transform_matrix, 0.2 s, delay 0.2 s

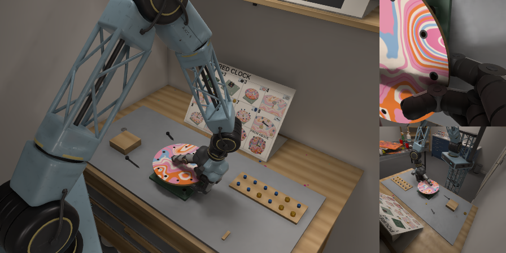R 538 238 918, -14 30 -94, 45 -83 -33, 66, tips 0 -117 161, 30 -12 164, 0 -27 118, -30 -13 163. Camera 164 -516 1778, 32 74 -59, 92 -39 2
matrix: 0.884 0.446 -0.140 0.538 0.467 -0.830 0.303 0.238 0.019 -0.334 -0.942 0.918; gripper: 0.066; thumb: 0.000 -0.117 0.161; index: 0.030 -0.012 0.164; middle: 0.000 -0.027 0.118; ring: -0.030 -0.013 0.163

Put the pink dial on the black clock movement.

matrix: 0.884 0.446 -0.141 0.538 0.467 -0.829 0.309 0.239 0.021 -0.338 -0.941 0.910; gripper: 0.071; index: 0.030 -0.020 0.158; middle: 0.000 -0.022 0.126; ring: -0.030 -0.020 0.156
